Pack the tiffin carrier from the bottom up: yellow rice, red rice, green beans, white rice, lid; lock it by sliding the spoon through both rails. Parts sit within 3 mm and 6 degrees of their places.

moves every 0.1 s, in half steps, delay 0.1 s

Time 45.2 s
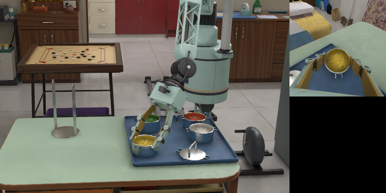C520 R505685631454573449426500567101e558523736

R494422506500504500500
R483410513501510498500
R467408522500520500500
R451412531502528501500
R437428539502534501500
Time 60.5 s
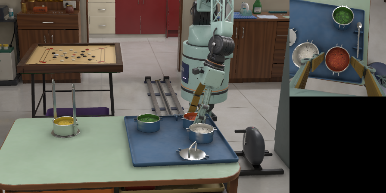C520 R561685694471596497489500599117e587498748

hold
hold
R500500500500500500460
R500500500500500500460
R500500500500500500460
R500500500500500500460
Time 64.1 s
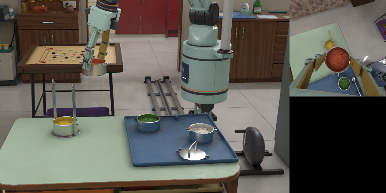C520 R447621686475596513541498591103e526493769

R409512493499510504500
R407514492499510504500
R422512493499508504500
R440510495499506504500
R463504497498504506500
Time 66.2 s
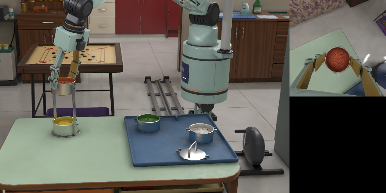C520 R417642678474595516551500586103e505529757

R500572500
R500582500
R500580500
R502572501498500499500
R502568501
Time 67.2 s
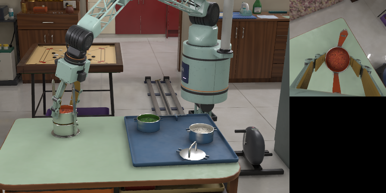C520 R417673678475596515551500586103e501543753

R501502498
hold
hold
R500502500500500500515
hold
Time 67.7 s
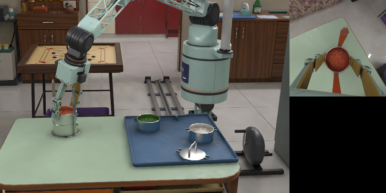C520 R417673678475596515551500586103e501543752

hold
hold
hold
hold
R515484495
R533466486500498500500
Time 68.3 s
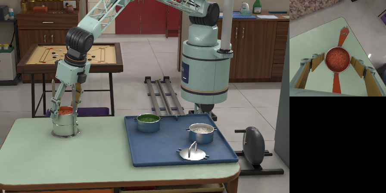C520 R417673678475596515551500586118e501543752

R557450482500494500500
R577454487502488501500
R593468495502482501500
R604480506502478501500
R607494515503474499500
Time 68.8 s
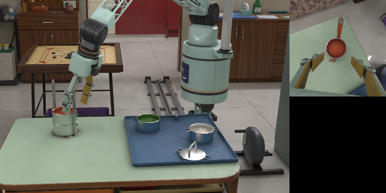C520 R433664675473595513543501590118e512528753

R611500521503472499500
R611502521503472499500
R611504521503472499500
R611504521503472499500
R611506521503472499500
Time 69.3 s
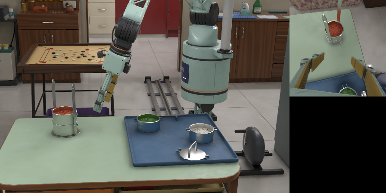C520 R462664679468594505519501598118e529508756

R610510520503470497500
R609516522503470497500
R607520522503472499500
R607522522503472499500
R599528519503472499500
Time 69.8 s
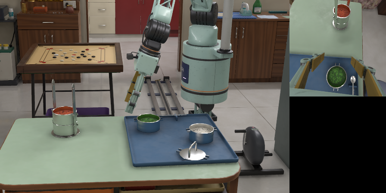C520 R493667685465594496489501599118e549495758

R589530517503474497500
R567524514501482496500
R543516509501488496500
R523512506
R512506502501498498500
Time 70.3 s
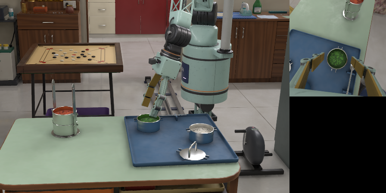C520 R511673689466594490471500596118e557493756

R504502501
hold
R500502500501500498500
hold
hold
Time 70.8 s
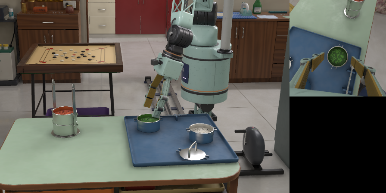C520 R512674689467594490471500596118e557493756

hold
R494514500
R488530498
R486542497
R487542495
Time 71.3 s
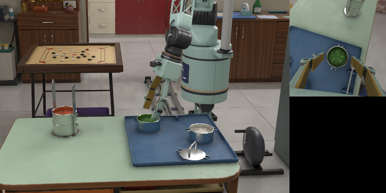C520 R511677689467594490471500596118e555495755

R489534496
R491528497
R496516499
hold
R500498500
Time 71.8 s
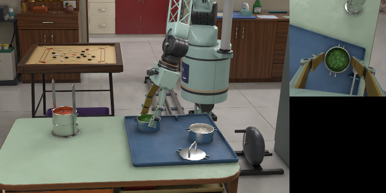C520 R509685688467594490471500596118e552502750

hold
R500500500500500500460
R500500500500500500460
R500500500500500500460
R500500500500500500460
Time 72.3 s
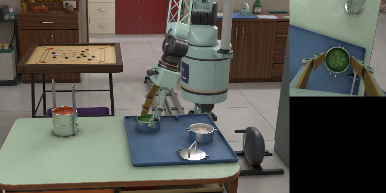C520 R509685688467594490471500596102e552502751

R500500500500500500460
R500500500500500500490
R500496500500500500490
R500476500500500500490
R500450500
R500422500
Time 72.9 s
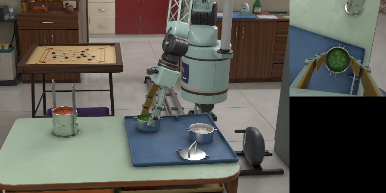C520 R508682688467594490471500596101e553501751

R497410501
R487402502500502500500
R473402499500506500500
R450410497503512499500
R431418496503516499500
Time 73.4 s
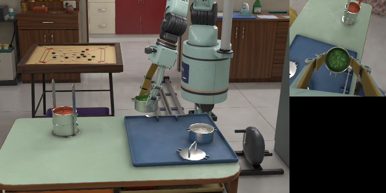C520 R503657688467594491475500597101e554485765

R415426495500520500500
R406432496499520502500
R402436494499522504500
R400438494499522504500
R400438494499522504500
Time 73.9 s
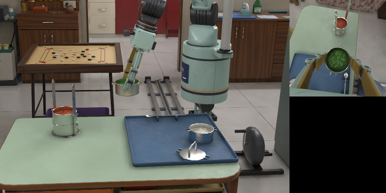C520 R480639687468595498493500600101e543483771

R400440494499520504500
R401446496501522504500
R400452496501522504500
R398464495499520504500
R398472495499520504500
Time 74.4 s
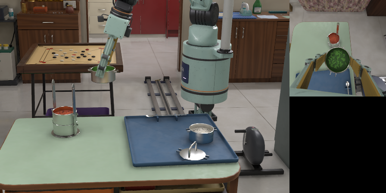C520 R454626686468595505513499599101e531488771

R398482495498520506500
R400490496500520506500
R404498495498518506500
R410504495499516504500
R429506496499512504500
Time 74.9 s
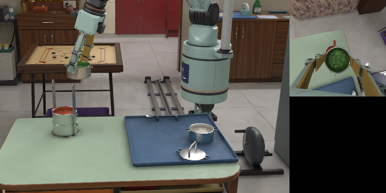C520 R429624685470595511530499595101e516503767

R450506497498508506500
R473502499500504506500
R487498500
hold
R500498500
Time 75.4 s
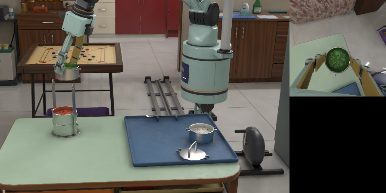C520 R421625684468594512534500594101e512508766

hold
hold
R498514495
R495528490498502499500
R490536481
R487530478500500500500
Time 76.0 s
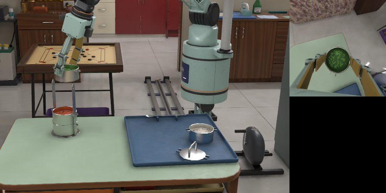C520 R420629683469594512535500594101e511512764

R487528476
R487534478
R492536487
R498542495
R502552501
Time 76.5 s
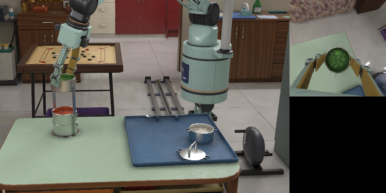C520 R417637678469594513535499594101e508521759

R502560501
R500572500
R500572500
R500560500
R502540501
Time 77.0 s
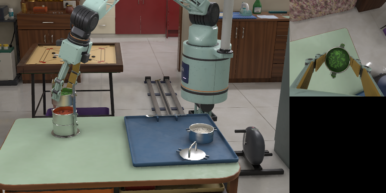C520 R417656678469594513535499594101e506529756

R502522501
R502518501
R500512500
hold
hold
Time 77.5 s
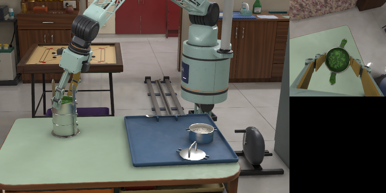C520 R417661678468594512535500594101e505531755

R500502500500500500516
hold
hold
hold
hold
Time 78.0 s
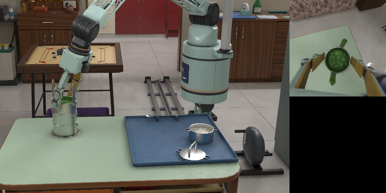C520 R417661678468594512534500594118e505531755

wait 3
R520490492
R541480485
R564468476
R573466475
R580466474501500498500
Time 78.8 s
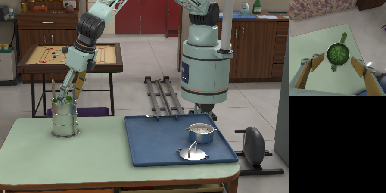C520 R425658675468594511534500594118e510526755

R585472476501496498500
R589478477501492498500
R596486482503488499500
R601496485503484499500
R605506491501482498500
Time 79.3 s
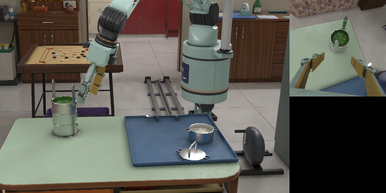C520 R450651669466594509528501596118e527513753

R611512493501478496500
R612516496501476496500
R612518496501474496500
R611520498501474498500
R610518497501474498500
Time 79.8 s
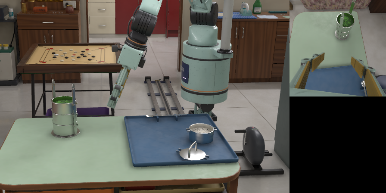C520 R478655667465594502506500600118e544503753

R611520498501476496500
R611518498501476496500
R611518498501474496500
R610520497501474496500
R610520497501474496500
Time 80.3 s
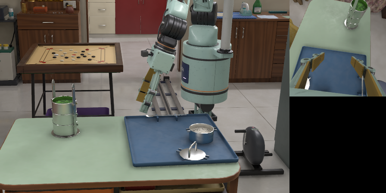C520 R507660666465593494483500598118e560497752

R612520496501476496500
R612524496501476496500
R611526498501474496500
R610526497501474498500
R610526497501474498500
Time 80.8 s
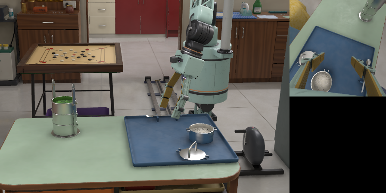C520 R536666666467594487460499592118e575495751

R610526497501474496500
R603526499499476496500
R592524499499478496500
R568520499501484498500
R546514497501488498500
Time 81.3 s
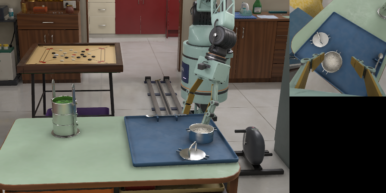C520 R563672665471594480442499581118e589496749

R526508499
R513504500
hold
R500500500501498498500
R500500500
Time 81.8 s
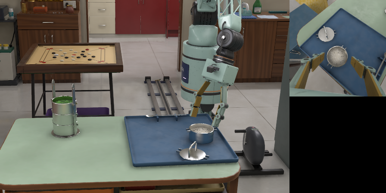C520 R568674664472594479439499579118e591497749

hold
hold
R497516497
R492530493499500497500
R488542491
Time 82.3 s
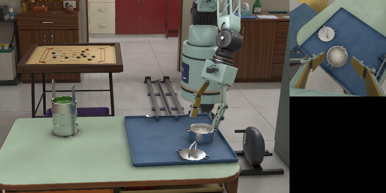C520 R567677664473594479438500579118e590499747

R488540491
R492536493
R492528493
R495514496
hold
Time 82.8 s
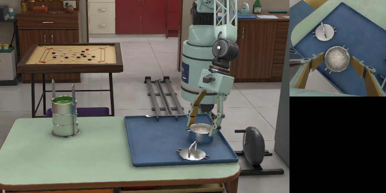C520 R565685662474594479438500579118e588505743

R500500500
hold
R500500500500500500460
R500498500500500500460
R500500500500500500460
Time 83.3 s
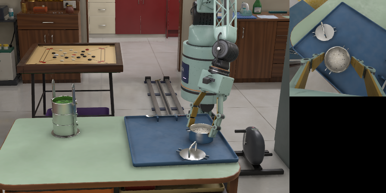C520 R565685662474594479438500579117e588505743

hold
R500500500500500500460
R500500500500500500490
R500496500500500500490
R500476500500500500490
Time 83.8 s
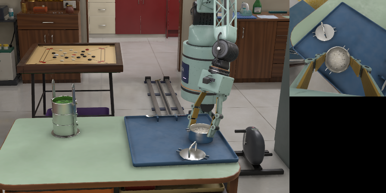C520 R565685662474594479438500579102e588505743

R497450501
R489424502500502500500
R473412503500504500500
R450414508502508501500
R430422511502510501500
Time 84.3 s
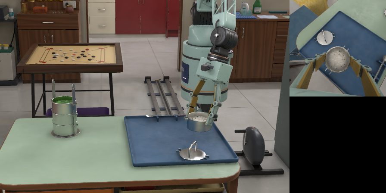C520 R561669663473594479440501580102e587496749

R410440512500512500500
R399450515500514500500
R395456515500514500500
R396458516501514503500
R396458516501514503500
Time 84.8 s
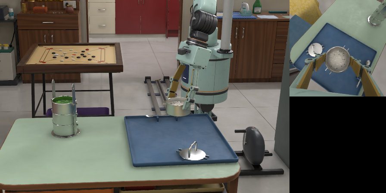C520 R534654667472594483450501586102e571486759

R395458515499514502500
R395456515499514502500
R395456515499514504500
R396456516501514504500
R396458518501514503500
